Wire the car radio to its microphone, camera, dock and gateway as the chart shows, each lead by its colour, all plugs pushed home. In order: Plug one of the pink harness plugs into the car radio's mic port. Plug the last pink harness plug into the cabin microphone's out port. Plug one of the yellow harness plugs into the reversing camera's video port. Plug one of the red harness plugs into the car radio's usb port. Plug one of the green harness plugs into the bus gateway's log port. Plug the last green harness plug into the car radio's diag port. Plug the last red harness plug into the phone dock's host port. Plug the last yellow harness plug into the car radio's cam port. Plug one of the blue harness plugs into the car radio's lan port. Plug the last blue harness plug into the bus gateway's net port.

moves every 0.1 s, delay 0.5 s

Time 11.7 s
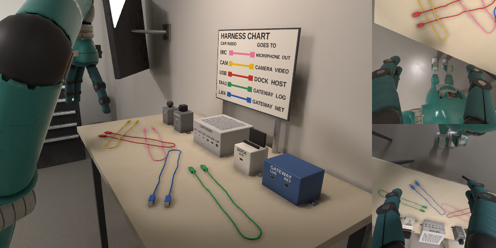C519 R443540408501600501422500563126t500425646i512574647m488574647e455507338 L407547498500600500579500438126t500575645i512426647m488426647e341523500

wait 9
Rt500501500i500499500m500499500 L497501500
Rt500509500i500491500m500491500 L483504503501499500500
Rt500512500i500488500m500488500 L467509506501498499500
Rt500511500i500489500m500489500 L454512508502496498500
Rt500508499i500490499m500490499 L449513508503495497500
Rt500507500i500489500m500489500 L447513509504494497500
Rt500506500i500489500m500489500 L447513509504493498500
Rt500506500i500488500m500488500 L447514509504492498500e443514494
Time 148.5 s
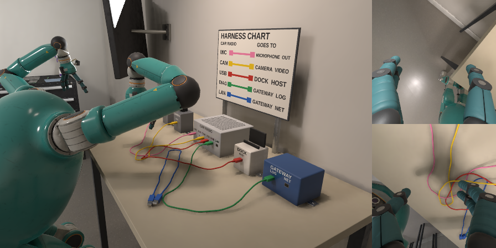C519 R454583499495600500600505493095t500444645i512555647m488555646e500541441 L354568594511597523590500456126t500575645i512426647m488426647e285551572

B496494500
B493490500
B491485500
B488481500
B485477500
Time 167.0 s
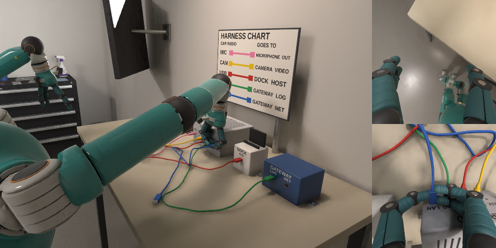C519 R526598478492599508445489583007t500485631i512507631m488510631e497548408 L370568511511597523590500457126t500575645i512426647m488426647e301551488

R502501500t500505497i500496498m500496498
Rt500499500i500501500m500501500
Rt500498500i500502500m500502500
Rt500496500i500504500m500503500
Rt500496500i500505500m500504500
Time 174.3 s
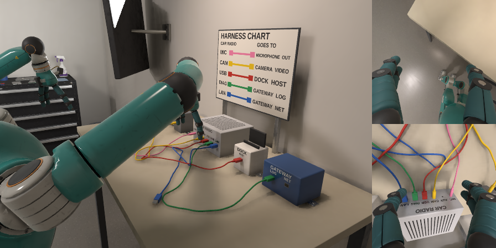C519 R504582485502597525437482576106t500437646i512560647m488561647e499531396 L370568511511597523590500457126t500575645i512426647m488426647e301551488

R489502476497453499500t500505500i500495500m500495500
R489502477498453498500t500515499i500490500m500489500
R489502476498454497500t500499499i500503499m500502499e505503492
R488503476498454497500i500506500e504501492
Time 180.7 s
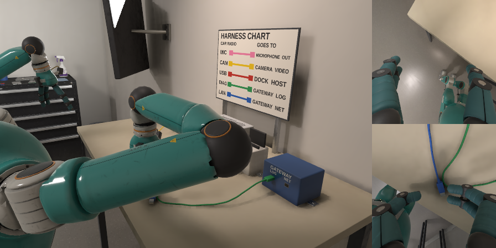C519 R477599415500600500597500474044t500469630i512530631m488530631e519546352 L370568511511597523590500457126t500575645i512426647m488426647e301551488

R501515505t500498501i500500501m500500501
R500509494t500501500i500498500m500498500
R499503485t500499501i500501501m500501501
R499501480
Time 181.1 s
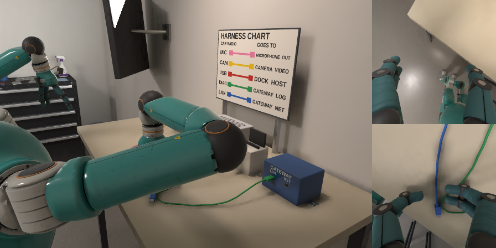C519 R480605427500600500600500493035t500474629i512526630m488526630e519550363 L370568511511597523590500457126t500575645i512426647m488426647e301551488

R499501479
R499501479i500502501
R499501479
R499501480t500499500
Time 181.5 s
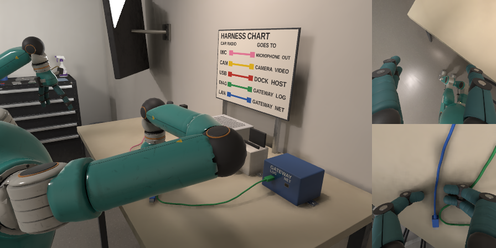C519 R481609428500600500600500497033t500474629i512524630m488524630e520553365 L370568511511597523590500457126t500575645i512426647m488426647e301551488

R499501483
R499501489m500501500
R500501495
hold
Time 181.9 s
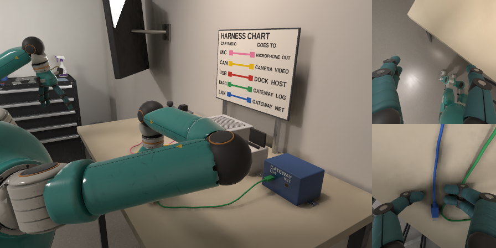C519 R481609419500600501600500497034t500474629i512525630m488525630e521553357 L370568511511597523590500457126t500575645i512426647m488426647e301551488

Rt500505500i500496500m500496500
Ri500495500
R500502499t500505500i500495500m500495500
Rt500501499i500498499m500498499
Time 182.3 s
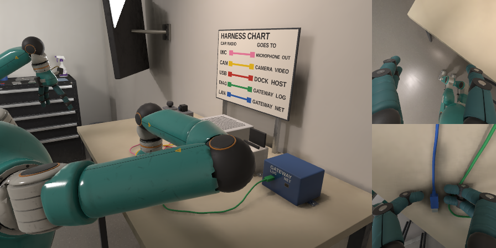C519 R480609414500600501600500497035t500473629i512526631m488526630e521552351 L370568511511597523590500457126t500575645i512426647m488426647e301551488

Rt500506497i500494498m500493498
Rt500512493i500490495m500489495
Rt500512494i500490496m500489496
Rt500507498i500493498m500493498
Rt500492505i500507504m500506504
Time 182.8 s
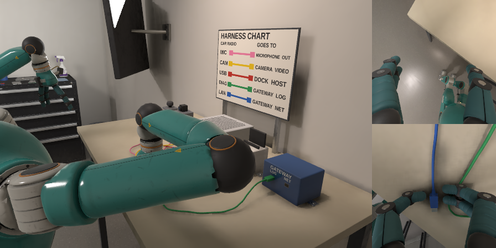C519 R480609414500600501600500497028t500478629i512522630m488523630e521552351 L370568511511597523590500457126t500575645i512426647m488426647e301551488

Rt500490506i500509505m500507505
Rt500488506m500508505
Rt500495502i500505502
Rt500497501i500503501m500505502
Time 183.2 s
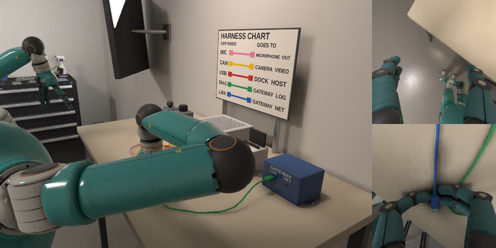C519 R480610414500600500600500497011t500487624i512514627m488515627e521552351 L370568511511597523590500457126t500575645i512426647m488426647e301551488

R501502499499501500500
R501501498499505500500
R501501497500509500500
R501501497500507500500t500500501e499495495
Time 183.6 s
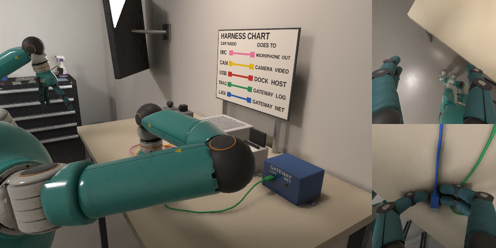C519 R480609414500600501600500497024t500479630i512520631m488520631e521552351 L370568511511597523590500457126t500575645i512426647m488426647e301551488

Rt500501500m500501501
Ri500499500
Rt500502500m500500501
hold
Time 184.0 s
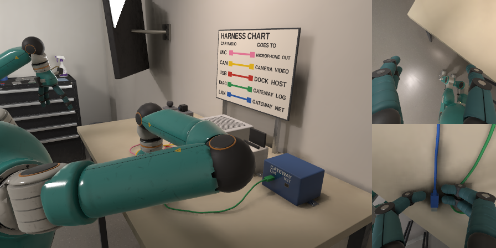C519 R480609413500600500600500490028t500477630i512521631m488522631e521552351 L370568511511597523590500457126t500575645i512426647m488426647e301551488

Rt500501500m500499501
Rt500503499i500495499m500496500
Rt500504499i500494499m500494499
hold
Rt500503500i500495500m500494500
Rt500503500i500495500m500495500
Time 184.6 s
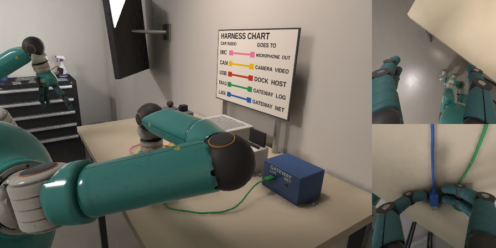C519 R481609413500600500599500488026t500479630i512521631m488522631e520551350 L370568511511597523590500457126t500575645i512426647m488426647e301551488

Rm500495500
Rt500503500i500495500m500495500
Rt500499500i500495500m500499500
Ri500495500
Rt500501499i500499499m500498499
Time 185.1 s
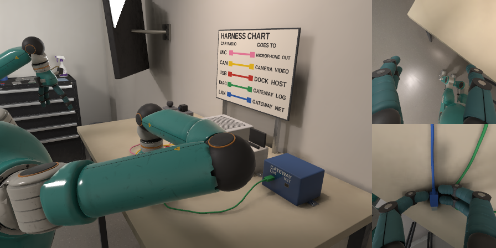C519 R481609413500600500599500488016t500482629i512515630m488516631e520551350 L370568511511597523590500457126t500575645i512426647m488426647e301551488

R499499500t500505498i500499498m500496498
R499497500t500507497i500498498m500495498
R500493500i500497498
R501490500m500495498
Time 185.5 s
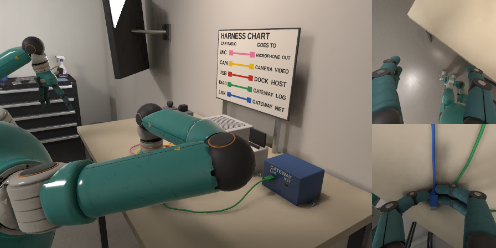C519 R481609413500600500599500488011t500484630i512509631m488513631e520551350 L370568511511597523590500457126t500575645i512426647m488426647e301551488

R501487500
R500484500
R500483501
R500484500
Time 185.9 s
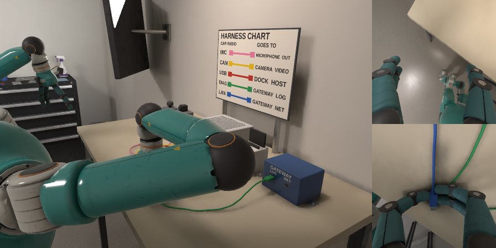C519 R480608413500600500599500488009t500485629i512509630m488512631e520550350 L370568511511597523590500457126t500575645i512426647m488426647e301551488

R500488500
R500493500
R500497500
hold
